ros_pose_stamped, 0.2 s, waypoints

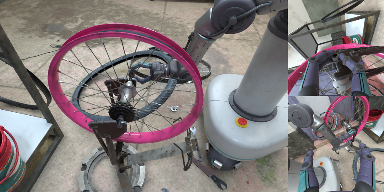R 301 -89 674, 18 87 -47, 93 -31 -22, 83, tips 0 -50 96, 8 49 97, -8 49 97. L 472 123 471, 98 16 -12, -17 31 -94, 9, tips 0 11 96, 8 -8 95, -8 -11 96. Camera 360 595 877, 11 -68 -73, -99 -15 -1
right_pose: {position: {x: 0.3010, y: -0.0888, z: 0.6741}, orientation: {x: -0.726, y: -0.456, z: -0.355, w: 0.373}}
right_gripper: {position: 0.0832}
right_thumb: {thumb_x: 0.0000, thumb_y: -0.0498, thumb_z: 0.0961}
right_index: {index_x: 0.0076, index_y: 0.0490, index_z: 0.0969}
right_middle: {middle_x: -0.0076, middle_y: 0.0490, middle_z: 0.0969}
left_pose: {position: {x: 0.4716, y: 0.1227, z: 0.4706}, orientation: {x: -0.482, y: 0.575, z: -0.337, w: 0.569}}
left_gripper: {position: 0.0094}
left_thumb: {thumb_x: 0.0000, thumb_y: 0.0113, thumb_z: 0.0959}
left_index: {index_x: 0.0076, index_y: -0.0077, index_z: 0.0952}
left_middle: {middle_x: -0.0076, middle_y: -0.0112, middle_z: 0.0963}

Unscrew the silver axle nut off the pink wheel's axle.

right_pose: {position: {x: 0.3009, y: -0.0889, z: 0.6742}, orientation: {x: -0.726, y: -0.456, z: -0.356, w: 0.373}}
left_pose: {position: {x: 0.4712, y: 0.1222, z: 0.4708}, orientation: {x: -0.454, y: 0.533, z: -0.372, w: 0.609}}
left_gripper: {position: 0.0000}
left_thumb: {thumb_x: 0.0000, thumb_y: 0.0032, thumb_z: 0.0928}
left_index: {index_x: 0.0076, index_y: -0.0054, index_z: 0.0951}
left_middle: {middle_x: -0.0076, middle_y: -0.0062, middle_z: 0.0946}
